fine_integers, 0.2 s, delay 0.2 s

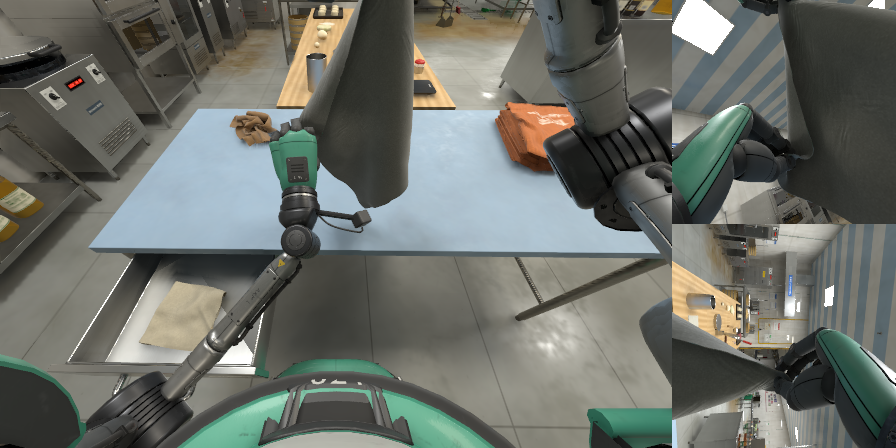R 532 -75 1341, 72 -53 -45, 69 63 37, 0, tips 16 44 122, 21 58 125, 4 55 124, -13 53 122, -28 55 109. L 521 60 1088, 97 9 -21, -21 -2 -98, 0, tips 14 -41 125, 20 -52 126, 3 -49 126, -13 -47 122, -27 -49 109. Base. Head 0 48. Camera 113 0 1333, 61 0 -80, 0 -100 0
53208,-7499,134134,10276,17569,-1310,0,1602,4427,12185,2143,5751,12460,445,5513,12399,-1260,5256,12159,-2751,5450,10936,52100,5952,108834,-14141,12844,-10424,0,1449,-4069,12506,2001,-5222,12615,303,-4868,12604,-1269,-4717,12180,-2715,-4868,10928,0,0,0,-4,8378

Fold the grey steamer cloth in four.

53249,-8399,133619,10743,17965,-468,0,1687,5281,11878,2043,5024,12206,462,5278,12297,-1261,5292,12161,-2739,5491,10937,52258,6971,109622,-14629,13883,-10190,0,1675,-6135,11703,1946,-3778,12110,420,-4339,12302,-1268,-4783,12177,-2718,-4934,10925,6,-1,-1,-11,8374
